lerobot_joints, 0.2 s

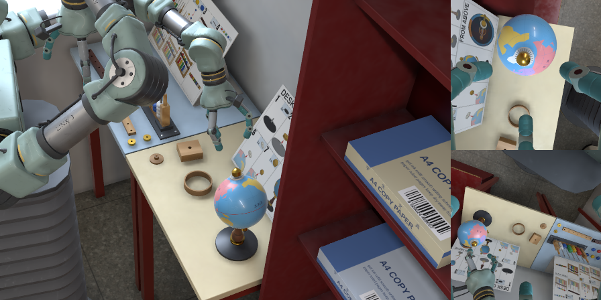R joints 128 9 -65 105 -92 132 152, 253 6 611, 0 0 -100, 0 100 0, 142, tips 0 -82 147, 71 41 147, -71 41 147. L joints 100 18 -98 82 -97 71 -89, 588 -28 348, 15 -41 -90, -67 -71 21, 80, tips 0 48 146, 41 -24 147, -41 -24 147. Torso joints 497. Base. Camera 164 -1197 1533, 24 67 -70, 96 -28 7
{"right_j1.pos": 128.3, "right_j2.pos": 9.3, "right_j3.pos": -65.1, "right_j4.pos": 104.8, "right_j5.pos": -92.2, "right_j6.pos": 131.9, "right_j7.pos": 152.4, "right_grip.pos": 100, "right_thumb_x.pos": 0.0, "right_thumb_y.pos": -81.8, "right_thumb_z.pos": 146.7, "right_index_x.pos": 70.7, "right_index_y.pos": 40.8, "right_index_z.pos": 146.7, "right_middle_x.pos": -70.7, "right_middle_y.pos": 40.8, "right_middle_z.pos": 146.7, "left_j1.pos": 99.7, "left_j2.pos": 18.0, "left_j3.pos": -98.5, "left_j4.pos": 81.7, "left_j5.pos": -96.5, "left_j6.pos": 70.9, "left_j7.pos": -88.9, "left_grip.pos": 56, "left_thumb_x.pos": 0.0, "left_thumb_y.pos": 48.0, "left_thumb_z.pos": 146.3, "left_index_x.pos": 41.4, "left_index_y.pos": -23.7, "left_index_z.pos": 146.7, "left_middle_x.pos": -41.3, "left_middle_y.pos": -23.9, "left_middle_z.pos": 146.7, "t1.pos": 497.0, "forward.pos": 0.0, "left.pos": 0.0, "turn_left.pos": 0.0}

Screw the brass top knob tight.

{"right_j1.pos": 128.3, "right_j2.pos": 9.3, "right_j3.pos": -65.1, "right_j4.pos": 104.8, "right_j5.pos": -92.2, "right_j6.pos": 131.9, "right_j7.pos": 152.4, "right_grip.pos": 100, "right_thumb_x.pos": 0.0, "right_thumb_y.pos": -81.8, "right_thumb_z.pos": 146.7, "right_index_x.pos": 70.7, "right_index_y.pos": 40.8, "right_index_z.pos": 146.8, "right_middle_x.pos": -70.7, "right_middle_y.pos": 40.8, "right_middle_z.pos": 146.8, "left_j1.pos": 99.6, "left_j2.pos": 17.8, "left_j3.pos": -98.5, "left_j4.pos": 81.7, "left_j5.pos": -96.6, "left_j6.pos": 70.8, "left_j7.pos": -88.7, "left_grip.pos": 56, "left_thumb_x.pos": 0.0, "left_thumb_y.pos": 48.2, "left_thumb_z.pos": 146.3, "left_index_x.pos": 41.7, "left_index_y.pos": -23.8, "left_index_z.pos": 146.8, "left_middle_x.pos": -41.6, "left_middle_y.pos": -23.6, "left_middle_z.pos": 146.7, "t1.pos": 497.0, "forward.pos": 0.1, "left.pos": 0.0, "turn_left.pos": 0.0}
